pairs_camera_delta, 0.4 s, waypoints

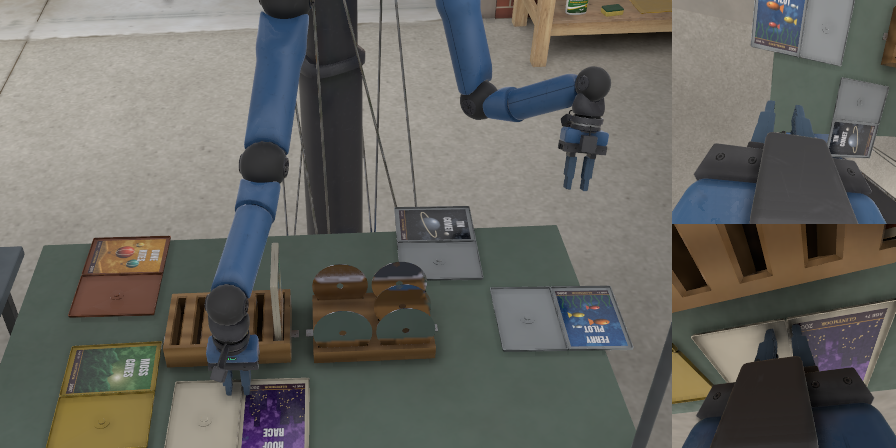R -195 322 1663, 2 78 62, 100 -2 0, 24. L 537 -89 1875, -10 97 23, -100 -9 -3, 27. Base. Camera 1303, -2 -78 -63

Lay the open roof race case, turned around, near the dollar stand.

R: position x=+0 y=+0 z=+0 rotation rx=+0.2 ry=+0.2 rz=-0.3 grip=-24 | L: position x=+0 y=+0 z=+0 | base forward=+0 left=+0 turn_left=+0.0
